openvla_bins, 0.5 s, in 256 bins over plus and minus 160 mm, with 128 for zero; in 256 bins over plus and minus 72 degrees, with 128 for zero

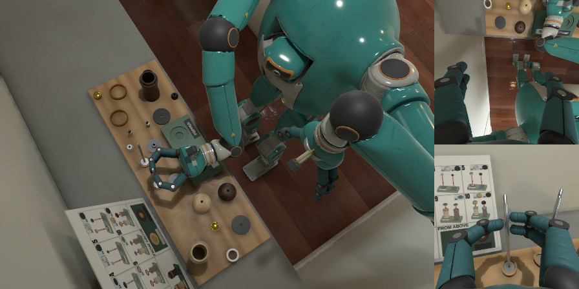R -176 81 889, -92 33 -21, -38 -88 28, 8, tips 0 -13 129, 12 12 130, -12 12 130. L 176 37 700, -9 33 94, -53 -81 24, 126, tips 0 75 145, 12 -74 147, -12 -74 147. Base. Camera 1010, 9 -34 -94

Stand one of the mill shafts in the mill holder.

128 128 128 128 128 128 5 128 130 127 128 126 127 128 126 127 128 128 128 128 128 128 255 128 128 128 128 128 128 128 128 128 128 128 128
